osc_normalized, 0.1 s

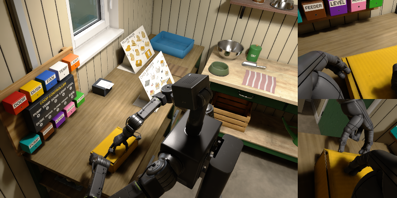R 412 27 99, -9 6 -99, 61 79 -1, 63, tips 9 2 104, 20 76 106, 5 81 105, -8 34 56, -18 33 50. L 470 120 87, 0 -57 -82, -100 -8 5, 61, tips 13 -2 104, 20 -76 105, 5 -76 106, -8 -34 55, -18 -32 50. Base. Camera -130 708 1210, 38 -67 -64, -84 -54 6

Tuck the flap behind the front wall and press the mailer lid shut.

[-0.002, 0.000, -0.014, 0.000, 0.000, 0.000, -0.58, 0.006, -0.005, 0.000, -0.001, 0.012, -0.006, 0.000, 0.000, 0.000, 0.000, 0.000, 0.000, 0.000, 0.000, 0.000, 0.000, 0.000, 0.000, 0.000, 0.000, 0.000, -0.14, -0.005, -0.008, -0.004, 0.000, 0.000, 0.000, 0.000, 0.000, 0.000, 0.000, 0.000, 0.000, 0.000, 0.000, 0.000, 0.000, 0.000, 0.000]
